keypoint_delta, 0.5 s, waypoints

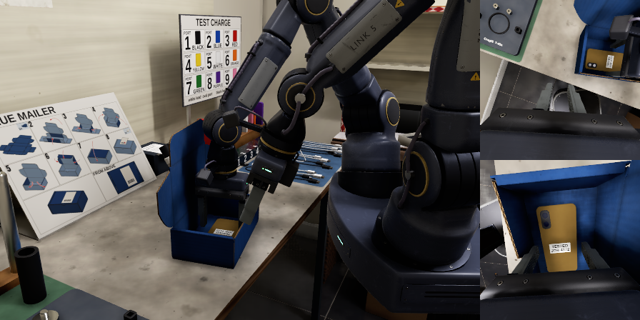R -36 429 801, 0 100 0, -96 0 27, 80. L 20 308 619, -33 94 7, 22 0 98, 28. Base. Camera 469, 0 33 95, 100 -1 0

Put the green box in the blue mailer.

R525425558501499501501499501 L501500500499500500499499500 B500500500
